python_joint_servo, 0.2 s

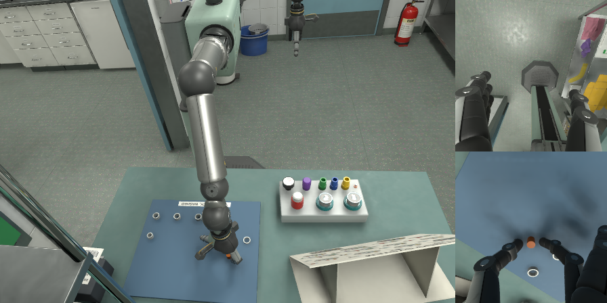R joints -9 112 -73 74 -7 38 -48, 149 -807 26, 2 2 -100, -77 64 0, 26, tips 0 -23 145, 23 103 129, 0 21 147, -23 103 129. L joints 130 39 -110 134 -73 26 -86, 380 154 236, 0 0 -100, 0 -100 0, 126, tips 0 76 145, 23 -74 147, 0 -74 147, -23 -74 147. Torso joints 770. Base. Camera 312 -1235 945, -17 68 -71, 99 12 -12
right.servo_j([-0.164, 1.955, -1.271, 1.294, -0.121, 0.670, -0.834])
right.gripper.move(0.026)
right.move_thumb(0.000, -0.023, 0.145)
right.move_index(0.023, 0.103, 0.129)
right.move_middle(0.000, 0.021, 0.147)
right.move_ring(-0.023, 0.103, 0.129)
left.servo_j([2.260, 0.680, -1.917, 2.347, -1.272, 0.449, -1.499])
left.gripper.move(0.126)
left.move_thumb(0.000, 0.076, 0.145)
left.move_index(0.023, -0.074, 0.147)
left.move_middle(0.000, -0.074, 0.147)
left.move_ring(-0.023, -0.074, 0.147)
torso.move(0.770)
base.move(0.000, 0.000, 0.000)

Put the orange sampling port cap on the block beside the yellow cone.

right.servo_j([-0.164, 1.956, -1.271, 1.295, -0.121, 0.668, -0.834])
right.gripper.move(0.025)
right.move_thumb(0.000, -0.021, 0.145)
right.move_middle(0.000, 0.020, 0.147)
base.move(0.000, 0.000, 0.001)
